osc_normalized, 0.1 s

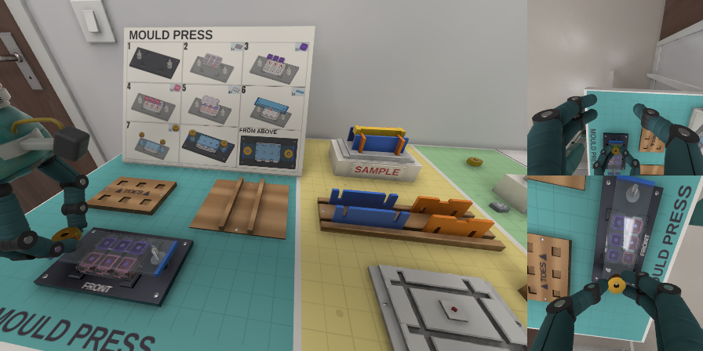R 400 188 49, 0 0 -100, -99 12 0, 16, tips 0 -17 145, 12 16 146, -12 17 146. L 451 366 139, 0 0 -100, 94 -35 0, 50, tips 0 34 146, 12 -33 146, -12 -32 146. Base. Head -12 34. Camera 195 -18 242, 81 -17 -57, -20 -98 0

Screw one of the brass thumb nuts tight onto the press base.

[-0.001, -0.003, 0.006, 0.000, 0.001, -0.359, 0.98, 0.000, 0.000, 0.000, 0.000, 0.000, 0.000, 0.000, 0.000, 0.000, 0.000, 0.000, 0.000, 0.000, 0.000, 0.000, 0.21, 0.000, 0.000, 0.000, 0.000, 0.000, 0.000, 0.000, 0.000, 0.000, 0.000, 0.000, 0.000, 0.000, 0.000]
